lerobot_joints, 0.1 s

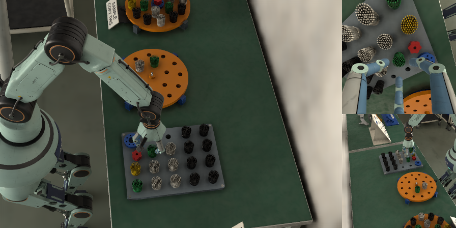R joints 15 19 117 5 35 -136, 396 -108 93, 1 0 -100, -47 88 0, 51, tips 0 -33 146, 29 17 146, -29 17 147. Torso joints 247. Base. Camera 310 -954 1649, 9 52 -85, 99 -13 3
{"j1.pos": 14.8, "j2.pos": 18.9, "j3.pos": 116.6, "j4.pos": 4.6, "j5.pos": 35.3, "j6.pos": -136.4, "grip.pos": 36, "thumb_x.pos": 0.0, "thumb_y.pos": -32.9, "thumb_z.pos": 146.5, "index_x.pos": 29.2, "index_y.pos": 17.0, "index_z.pos": 146.3, "middle_x.pos": -28.8, "middle_y.pos": 16.6, "middle_z.pos": 146.8, "t1.pos": 246.9, "forward.pos": 0.0, "left.pos": 0.0, "turn_left.pos": 0.0}

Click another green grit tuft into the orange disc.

{"j1.pos": 14.8, "j2.pos": 19.7, "j3.pos": 116.8, "j4.pos": 4.6, "j5.pos": 34.3, "j6.pos": -136.4, "grip.pos": 34, "thumb_x.pos": 0.0, "thumb_y.pos": -30.4, "thumb_z.pos": 146.5, "index_x.pos": 27.1, "index_y.pos": 16.0, "index_z.pos": 146.2, "middle_x.pos": -26.2, "middle_y.pos": 15.0, "middle_z.pos": 146.8, "t1.pos": 246.9, "forward.pos": 0.0, "left.pos": 0.0, "turn_left.pos": 0.0}
